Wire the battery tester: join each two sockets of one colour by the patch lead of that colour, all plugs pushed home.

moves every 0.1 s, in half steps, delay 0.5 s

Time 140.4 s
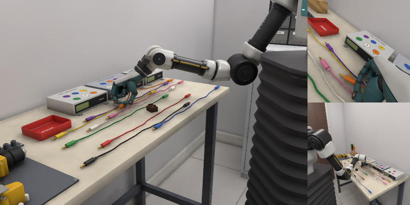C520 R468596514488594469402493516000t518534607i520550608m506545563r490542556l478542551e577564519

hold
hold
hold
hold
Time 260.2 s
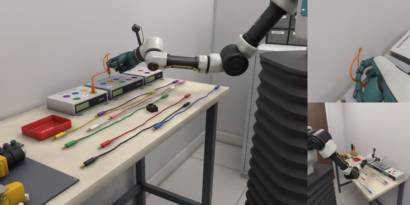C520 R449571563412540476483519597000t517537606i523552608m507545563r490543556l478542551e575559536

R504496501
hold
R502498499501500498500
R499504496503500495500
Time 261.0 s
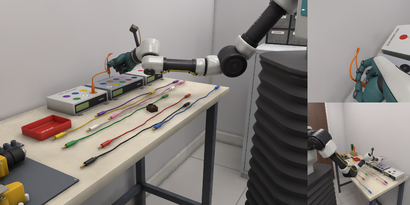C520 R449571564408539492501521598000t517537606i523552608m507545563r490543556l478542551e571558529

R502510499503500497500
R502506499
R506502500
R510500503
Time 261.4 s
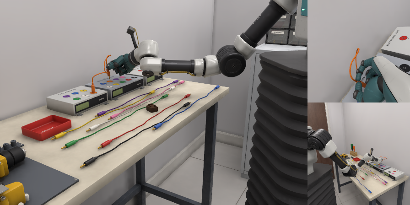C520 R449573563411544494502517599000t517537606i523552608m507545563r490543556l478542551e570558528

R513500506
R513500506
R511500505
hold
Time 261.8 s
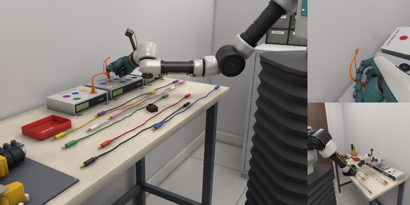C520 R448576563412546495502515599000t517537606i523552608m507545563r490543556l478542551e569557527

hold
hold
R502508499t501509496i498491494m500501499
R502514499501500498500
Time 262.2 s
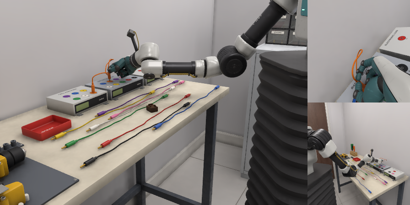C520 R450576564411546495502515599000t517537606i523552608m507545563r490543556l478542551e571558528

R501512498i499490494
R499502498t501510495
R501506498
R503514497
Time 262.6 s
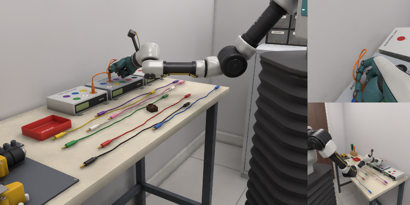C520 R451577564412546495502515599000t517537606i523552608m507545563r490543556l478542551e571558528

R505520497499500498500
R505524497
R503526497
R505530497499502496500
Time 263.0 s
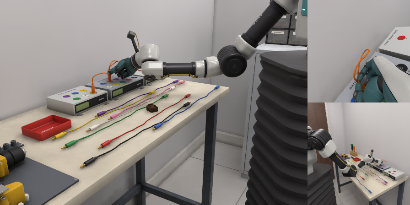C520 R450578564412547495502515599000t516536606i519553609m507546562r490543556l478542551e570558528

R505536497
R505540497
R507542496
R507538496
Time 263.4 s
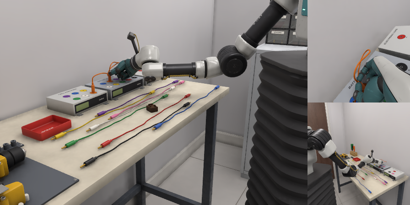C520 R450579564412547495502515599000t516536606i519553609m507546562r490543556l478542551e570558528

R505526497497500495500
R503512497497500497500
R503508497498500499500
hold
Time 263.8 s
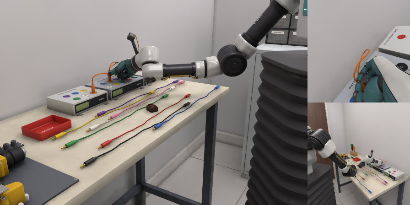C520 R450579564412546495502514599000t517535606i519552608m507546562r490543556l478542551e570558528

hold
R503504497t502511495
R501498496500500500500t502507497i501495496m500499503r500499502l500499501
R501496496t501499500i499505498m500500505r500497504l501498503
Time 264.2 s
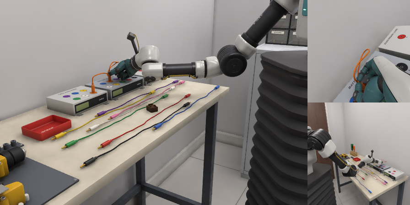C520 R450579564412547494502515599000t517535606i519552608m507546562r490543556l478542551e570558528

R502492499499500502500t501494501i499511499m500499509r500498508l501498507
R508488500t501493502i499512500m500499505l500499504
R516484502500498500500t500494501m500500503r500500504l500500502
R528484505507494487500t500498499i499503500m500500504r500500502l500500502
R536484512514488477500t500500499
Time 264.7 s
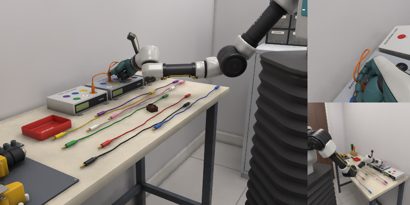C520 R450579564412547495502515599000t517536606i519553608m507545564r490542558l478541552e570558528

R543486516518482470500r500500501
R549490517517480467500i500499500l501500501
R555492521517482467500
R560494522517482467500
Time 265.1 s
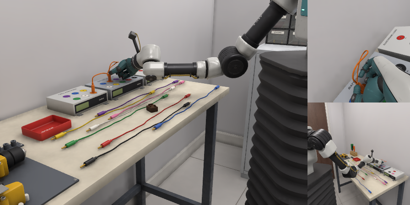C520 R452578565412547494501515599011t517529607i518565608m507544571r490540565l478540557e572559529

R564498525519482468500
R566498526519480468500
R566500526517482467500
R566500526517482467500
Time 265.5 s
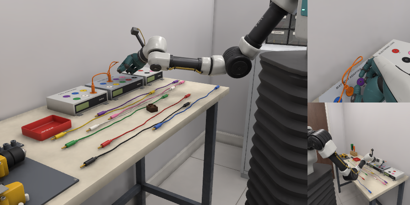C520 R461577568424564491492504600010t517529606i517565608m507544574r490540566l479539559e577560534

R566502526519482468500
R564502525519482468500
R564504525517482467500
R564504525517482467500
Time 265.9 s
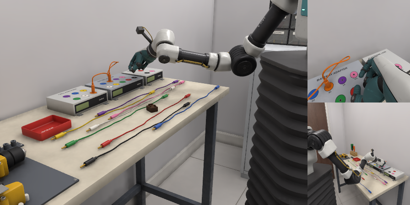C520 R474578573441580491479495598010t517529606i518564608m507544574r490540566l479539559e585561543

R564504525517482467500
R564504525519482468500
R562506525517482467500
R562508523517482467500
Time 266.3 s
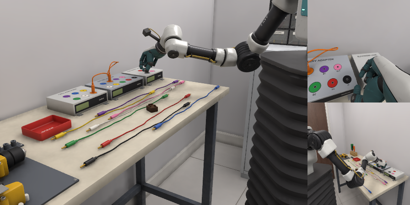C520 R487579579461592496466490593010t517529606i518564608m507544574r490540566l479539559e592559552

R558506522517482467500
R555506521519482468500
R547506519519482468500
R540506515517482467500
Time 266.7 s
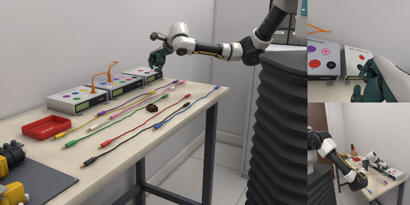C520 R500581584482598504452488587010t517529606i518564608m507544574r490540566l479539559e600555562

R532504511517482467500
R529504508517482467500
R524504504517482467500
R516502502516482469500
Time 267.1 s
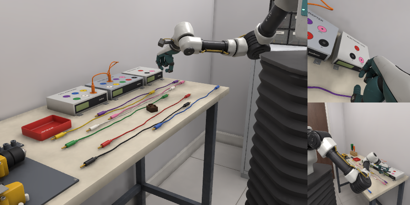C520 R512583589503599515439490579010t517529606i518564608m507544574r490540566l479539559e606550569

R508500500511488480500
hold
hold
hold
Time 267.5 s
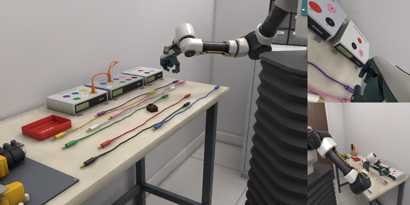C520 R520584592522594527429496570010t517529606i518564608m507544574r490540566l479539559e607550569

hold
R501498498
R498498499
hold
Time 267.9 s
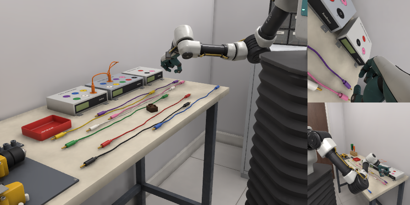C520 R521584593530589535424500565010t517529606i518564608m507544574r490540566l479539559e605553565

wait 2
R501514496
R501532496502500499500
R502546499
R502548499
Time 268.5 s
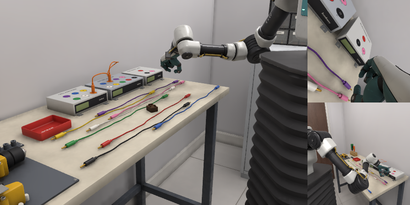C520 R521585593530589535424500565010t517529606i518564608m507544574r490540566l479539559e605553565

R501542498
R501532498502500501500
R501520498
R501512498
hold
